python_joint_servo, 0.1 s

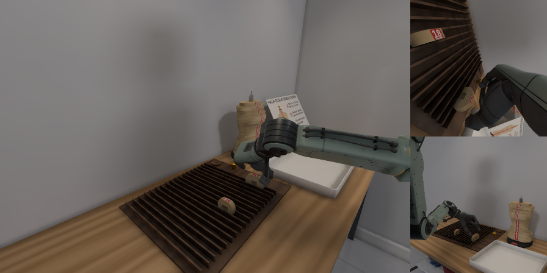R joints -20 -7 104 -49 -77 15, 501 -32 86, -7 -64 -76, 99 -11 0, 59, tips 19 3 149, 19 109 150, 8 52 90, -13 49 80. Torso joints 741. Camera 285 552 416, 57 -76 -31, -81 -59 -2
arm.servo_j([-0.347, -0.115, 1.816, -0.847, -1.340, 0.266])
arm.gripper.move(0.059)
arm.move_thumb(0.019, 0.003, 0.149)
arm.move_index(0.019, 0.109, 0.150)
arm.move_middle(0.008, 0.052, 0.090)
arm.move_ring(-0.013, 0.049, 0.080)
torso.move(0.741)

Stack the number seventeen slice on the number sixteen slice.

arm.servo_j([-0.346, -0.114, 1.809, -0.843, -1.335, 0.269])
arm.move_index(0.019, 0.108, 0.150)
